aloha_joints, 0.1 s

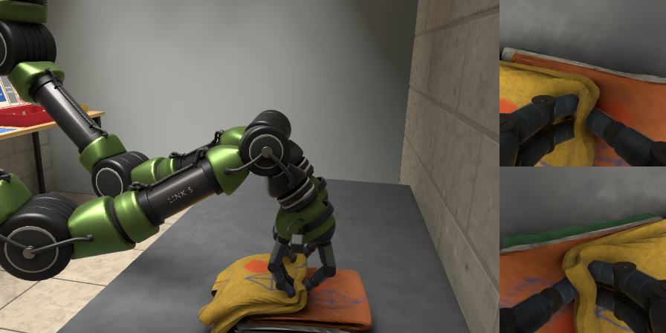R joints -15 40 77 -10 -80 -162, 718 -60 904, -4 4 -100, -100 6 4, 5, tips 0 -10 143, 12 12 145, -12 12 145. L joints -16 40 77 -11 -80 -161, 715 59 903, -3 -4 -100, 100 8 -4, 4, tips 0 10 143, 12 -11 145, -12 -10 145. Torso joints 533. Base. Camera 705 -676 1268, -11 96 -26, 99 12 1
[-0.274, 0.690, 1.352, -0.193, -1.403, -2.806, 0.03, 0.000, 0.010, 0.143, 0.012, -0.011, 0.145, -0.012, -0.010, 0.145, -0.266, 0.696, 1.342, -0.173, -1.395, -2.825, 0.04, 0.000, -0.010, 0.143, 0.012, 0.012, 0.145, -0.012, 0.012, 0.145, 0.533, 0.000, 0.000, 0.000]

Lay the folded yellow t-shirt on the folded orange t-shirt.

[-0.263, 0.748, 1.239, -0.189, -1.342, -2.805, 0.00, 0.000, 0.004, 0.140, 0.012, -0.005, 0.143, -0.012, -0.004, 0.143, -0.257, 0.755, 1.223, -0.171, -1.331, -2.821, 0.00, 0.000, -0.004, 0.141, 0.012, 0.008, 0.144, -0.012, 0.007, 0.143, 0.533, 0.000, 0.000, 0.000]
